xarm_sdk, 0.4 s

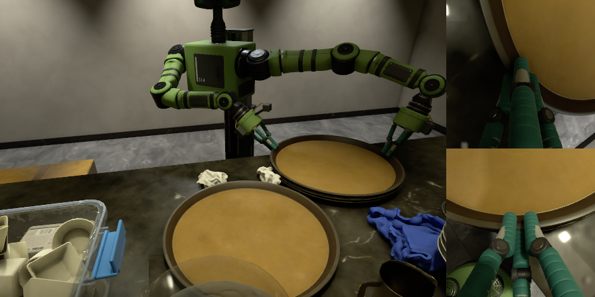R 257 375 895, -11 76 -64, 82 43 38, 10. L 97 712 896, 25 -28 -93, 63 -68 38, 13. Camera 1061 746 1333, -72 -53 -45, -58 82 -3
right.set_servo_cartesian([257.2, 374.8, 894.8, 149.4, -42.2, 139.3])
right.set_gripper_position(81)
left.set_servo_cartesian([96.9, 711.5, 895.8, 157.7, 0.5, 42.9])
left.set_gripper_position(104)

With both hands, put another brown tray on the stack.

right.set_servo_cartesian([255.8, 375.0, 894.9, 148.7, -42.1, 140.2])
right.set_gripper_position(191)
left.set_servo_cartesian([96.0, 710.9, 895.9, 158.2, -0.1, 42.9])
left.set_gripper_position(189)
